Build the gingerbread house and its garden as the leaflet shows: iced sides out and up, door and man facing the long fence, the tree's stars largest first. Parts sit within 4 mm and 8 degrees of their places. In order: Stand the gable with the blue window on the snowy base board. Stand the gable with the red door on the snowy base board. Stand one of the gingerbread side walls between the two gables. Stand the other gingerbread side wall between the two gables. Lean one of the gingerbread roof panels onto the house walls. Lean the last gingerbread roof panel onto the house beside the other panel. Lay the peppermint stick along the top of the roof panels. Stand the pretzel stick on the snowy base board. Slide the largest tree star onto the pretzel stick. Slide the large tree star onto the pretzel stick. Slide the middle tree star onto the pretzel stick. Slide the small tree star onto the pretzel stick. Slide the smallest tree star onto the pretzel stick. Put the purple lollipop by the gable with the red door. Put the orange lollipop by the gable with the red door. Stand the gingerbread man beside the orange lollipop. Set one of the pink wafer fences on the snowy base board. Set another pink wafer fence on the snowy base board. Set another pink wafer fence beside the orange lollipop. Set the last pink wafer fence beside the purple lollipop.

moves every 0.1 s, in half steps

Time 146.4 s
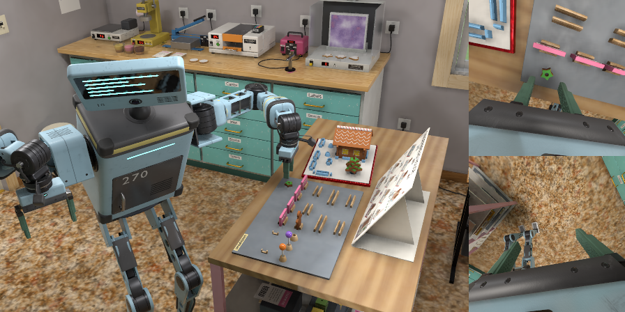C530 R369696497500600499417500445110e297648526 L542744633500600500464500407047e515691705

L502520499
L504534498499500498500
Re500498500 L504544498e500506500
L500542500
L499534498
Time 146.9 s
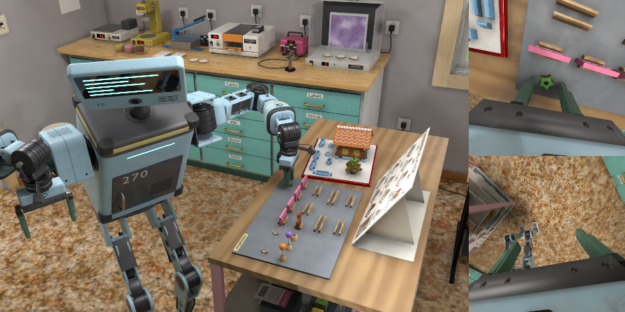C530 R369696497500600499417500445110e297648526 L543754633500600500464500407047e515691705

L500522500
L500510500
L500504500
hold
hold
L500500500500500500460
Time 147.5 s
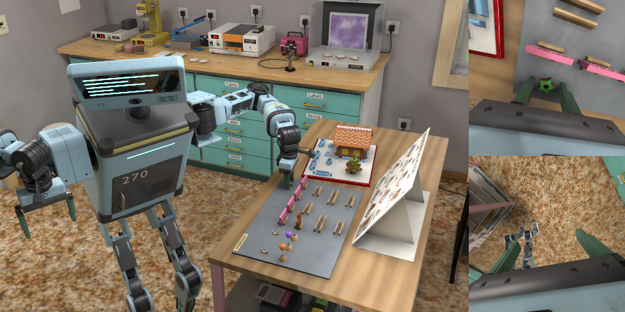C530 R369696497500600499417500445110e297648526 L543756633500600500464500407047e515691705

L500500500500500500460
L500500500500500500460
L500500500500500500470
hold
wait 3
L500492500
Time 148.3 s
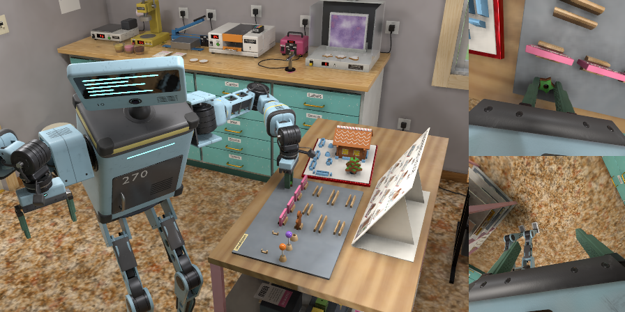C530 R369696497500600499417500445110e297648526 L543756633500600500464500407030e515691705

L503482501
L510472503500502500500
L520462507500504500500
L547454515500508500500e503504497
L573452524500514500500e511504489
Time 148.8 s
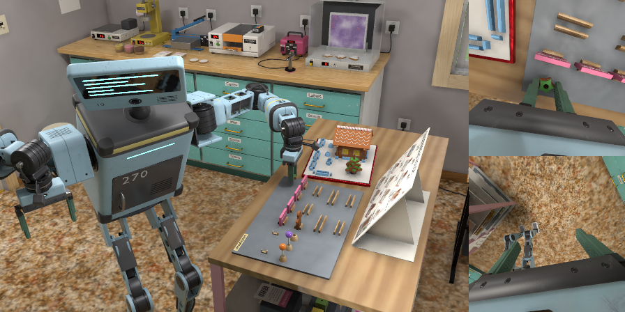C530 R368696497500600499417500445110e297648526 L548747635500600499461500408030e515691705

L587452527500516500500e516498487
L593456531502518499500e524494479
L595458532502520499500e529492475
L597458532502518499500e532488472
L597456532502518499500e536486466
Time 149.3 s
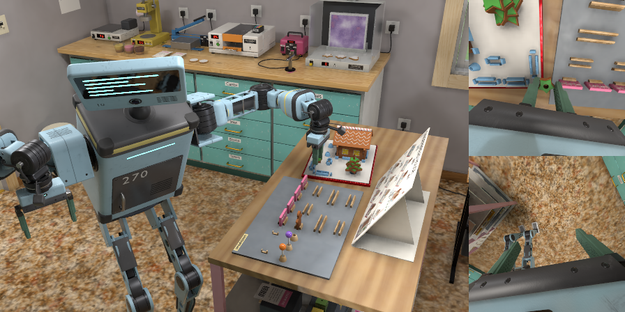C530 R369696497500600499417500445110e297648526 L574735643500600499446499416030e521689699

L597458532502520499500e538486461
L597460532502518499500
L595466530501518497500
L582482527501516497500
L567498522504514498500
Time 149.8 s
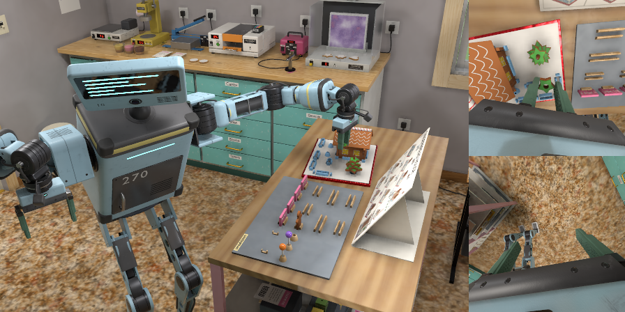C530 R369696497500600499417500445110e297648526 L599725651499600499432498427030e532685687

L543516515
L522526506501504497500
L508520503
L502508499
L500502500
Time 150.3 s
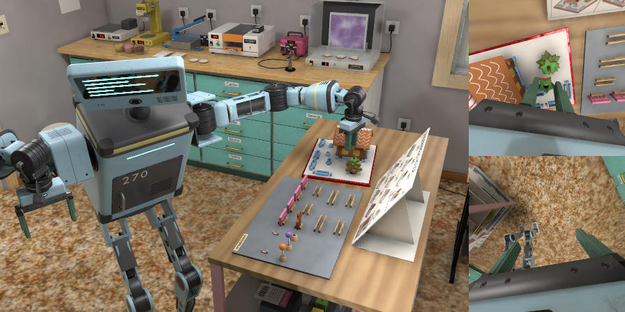C530 R369696497500600499417500445110e297648526 L605729653500600500429500430030e534684683

hold
hold
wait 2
L507502491
L513506484498500501500
L515512483
